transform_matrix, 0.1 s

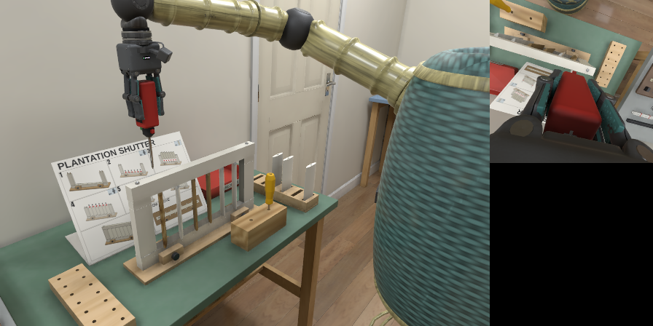R 725 130 433, -1 -1 -100, 18 98 -1, 42. Base. Camera 113 673 623, 48 -78 -39, -85 -53 0
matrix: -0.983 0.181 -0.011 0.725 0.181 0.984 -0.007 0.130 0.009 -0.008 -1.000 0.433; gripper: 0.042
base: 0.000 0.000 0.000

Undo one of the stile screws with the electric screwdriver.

matrix: -0.983 0.181 -0.005 0.724 0.181 0.983 0.000 0.172 0.005 -0.001 -1.000 0.431; gripper: 0.032
